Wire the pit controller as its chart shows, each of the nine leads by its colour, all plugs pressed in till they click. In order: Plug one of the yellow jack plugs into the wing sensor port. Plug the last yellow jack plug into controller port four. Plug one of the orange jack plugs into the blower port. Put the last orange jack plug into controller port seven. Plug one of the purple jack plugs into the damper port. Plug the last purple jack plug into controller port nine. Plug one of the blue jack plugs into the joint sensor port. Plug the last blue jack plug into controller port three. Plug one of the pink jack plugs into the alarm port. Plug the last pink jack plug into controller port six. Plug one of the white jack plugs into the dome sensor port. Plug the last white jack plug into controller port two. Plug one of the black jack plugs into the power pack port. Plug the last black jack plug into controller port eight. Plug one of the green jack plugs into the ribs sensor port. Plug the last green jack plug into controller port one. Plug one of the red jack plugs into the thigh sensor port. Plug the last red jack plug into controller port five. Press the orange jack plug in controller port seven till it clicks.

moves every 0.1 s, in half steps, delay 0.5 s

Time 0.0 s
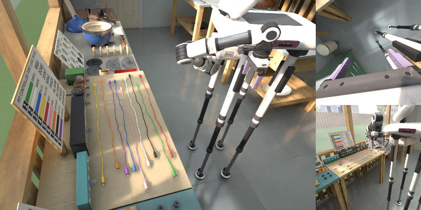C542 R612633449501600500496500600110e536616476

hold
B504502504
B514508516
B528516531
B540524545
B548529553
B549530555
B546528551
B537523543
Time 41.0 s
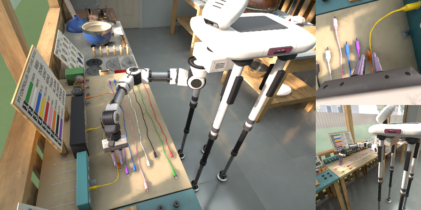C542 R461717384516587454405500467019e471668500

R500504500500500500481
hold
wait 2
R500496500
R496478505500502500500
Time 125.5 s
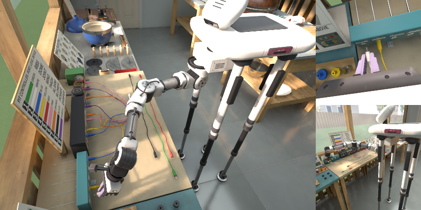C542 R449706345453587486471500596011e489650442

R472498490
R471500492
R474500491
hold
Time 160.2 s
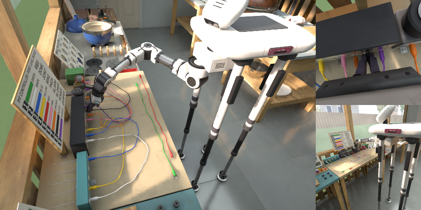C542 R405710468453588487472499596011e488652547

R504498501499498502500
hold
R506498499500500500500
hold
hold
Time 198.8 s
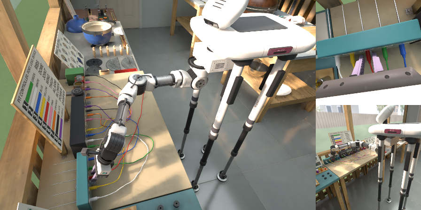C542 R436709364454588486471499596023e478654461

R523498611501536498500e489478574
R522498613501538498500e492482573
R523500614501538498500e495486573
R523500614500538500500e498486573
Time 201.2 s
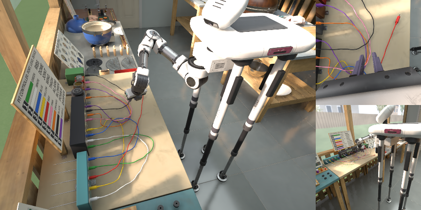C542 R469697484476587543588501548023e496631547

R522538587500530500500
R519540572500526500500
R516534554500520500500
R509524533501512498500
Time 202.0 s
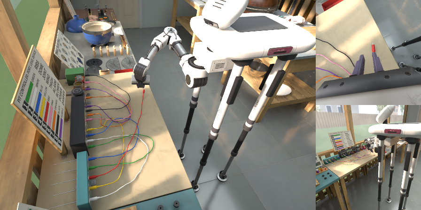C542 R479705525499587550600500501023e524636572

R512516504e506500502
R521534509502502501500
R518538509
R511534506
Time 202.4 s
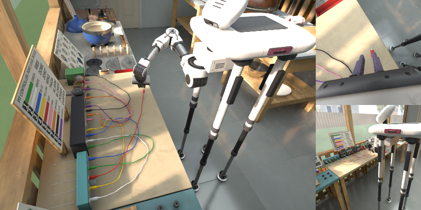C542 R481708529502587550600500496023e527638574

R504532501
R501530498
R500520500
hold
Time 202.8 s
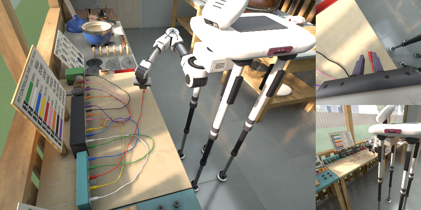C542 R483713531502586551600500495023e528638575

R500500500
hold
R500500500498500499477
R500500500
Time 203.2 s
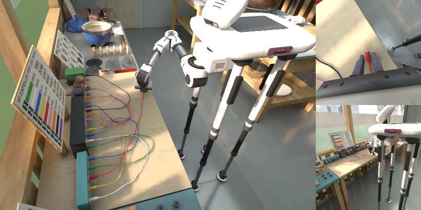C542 R484719531502586551600500495023e527642576

R500500500500500500500
hold
R498496499
R495478496500498500500
R493456492500494500500e505470494
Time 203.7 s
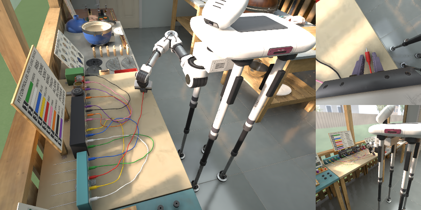C542 R484720531503586550600500495022e527643576

R487438487500490500500
R481434482500486500500
R471442472500478500500
R463454460502470501500
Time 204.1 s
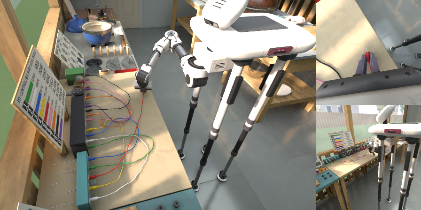C542 R484719531503586551600500495011e527643576

R457468452500464500500
R452478448500462500500e459488474
R450482447500462500500e459490474
R452484445500460500500e462492474
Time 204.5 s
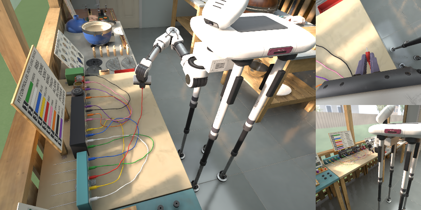C542 R481706528498587550600500503011e528636574

R452486445500460500500
R452486445499460502500
R453490444499462502500
R453492444500462500500
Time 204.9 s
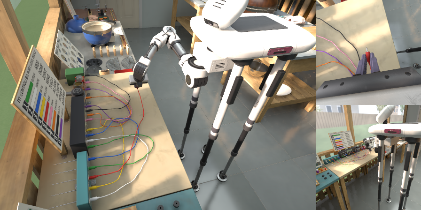C542 R472700517485586548596500529011e521633570

R453494444500460500500e469500475
R453496444500460500500
R453498444499462502500
R453500444499462502500
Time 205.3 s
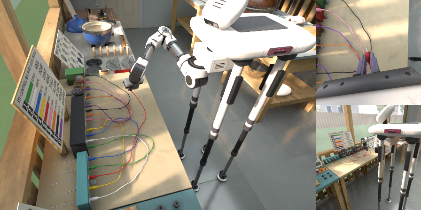C542 R463697507474586543586500552011e513633564

R453500444499460502500
R456500443500460500500e475508480
R454500442500460500500e476506478
R454500442499460502500
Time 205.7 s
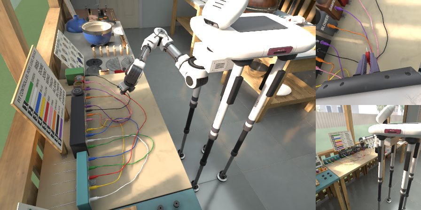C542 R452696494462586533565499576011e506633559

R456500443499462502500
R456500443500462500500
R456504443500462500500
R457510442499462502500e476516478
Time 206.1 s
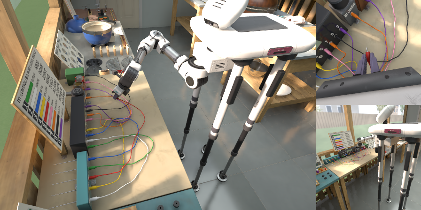C542 R442696482455587521541499591011e500636555

R460514447499464502500
R463516450499466502500
R465522451500466500500
R465524454500468500500
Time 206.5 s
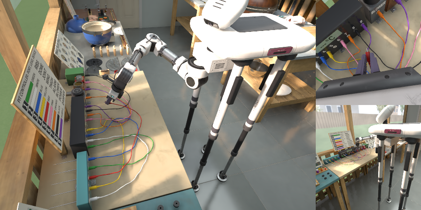C542 R433696470451587507514500599011e495639550

R472522462500474500500
R480516471499480502500
R490508484
hold
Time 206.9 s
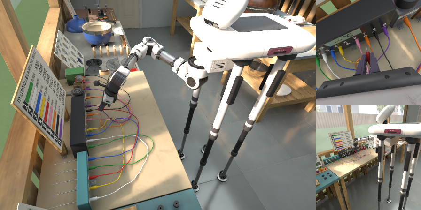C542 R426699460450586496492500600011e490643546

hold
hold
R502506488e495496491
R503512474e488498480
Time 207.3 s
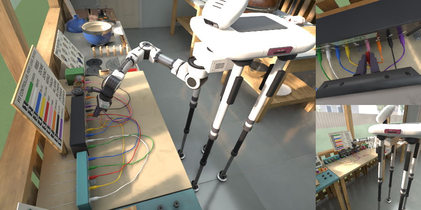C542 R419703451452586486471500596011e486649542

R503518464e483500471
R501522464e481510469
R497524472e485516477
R492522481e488516483
R484514487e491508485
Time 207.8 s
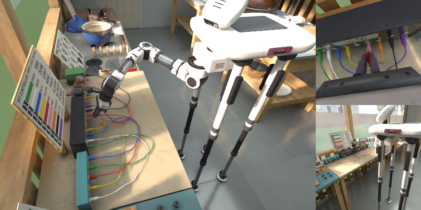C542 R419704450452586485471500596011e485649541

R479504491500498500500
R475500493
R475500493
R471500492
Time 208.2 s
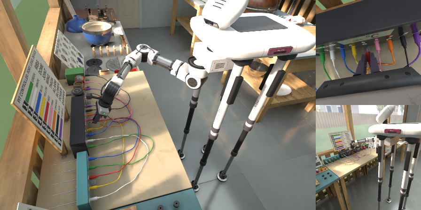C542 R419708443452586486471500596011e482650535

R471500492
R475500493
hold
hold
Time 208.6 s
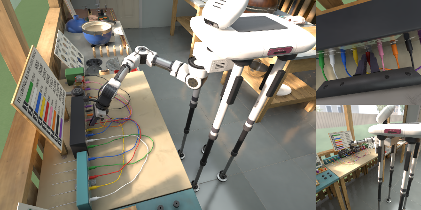C542 R416710441452587485471500596011e480652532

hold
R494500498497500503500
R504500501499500502500
R506500502
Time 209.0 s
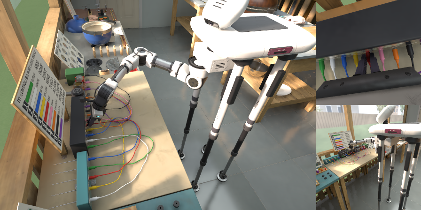C542 R413710441454588486471500596011e479653530

hold
hold
R504500501501500498512
hold
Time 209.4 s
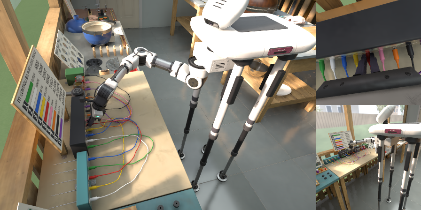C542 R413710441454588486471500596011e479653530

hold
hold
hold
hold
R506490502e503486503
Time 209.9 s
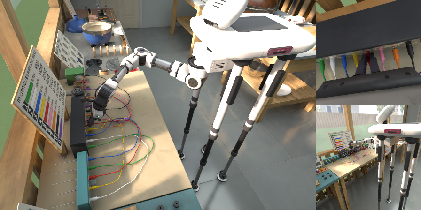C542 R413710441453587486471500596011e479653531

R516474505
R529454508
R540442511
R553440517500500500537e523462529
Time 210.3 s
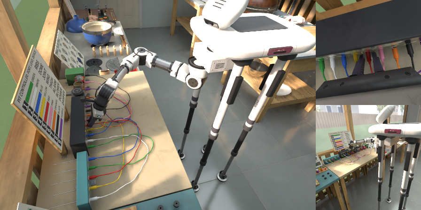C542 R414710441453587486471500596023e479653531

R566444520e529458534
R576448523e533464539
R582452526e535466539
R585454525e537466540
